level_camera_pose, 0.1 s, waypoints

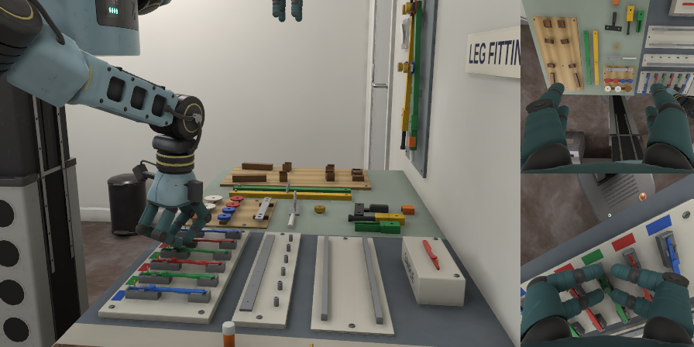R -146 303 776, -7 100 4, 55 0 83, 8, tips 19 -12 109, 19 12 109, -19 12 109, -19 -12 109. L 59 -93 1084, 0 100 0, -13 0 -99, 112, tips 19 66 131, 19 -66 131, -19 -66 131, -19 66 131. Base. Camera 316, 0 23 97, 100 1 0
R463576444493600504555500583008t500500500i500500500m500500500r500500500 L515477521500600500487500401112t500500500i500500500m500500500r500500500 B500500500

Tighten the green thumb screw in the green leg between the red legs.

R463576439492600496452500588007t500501500
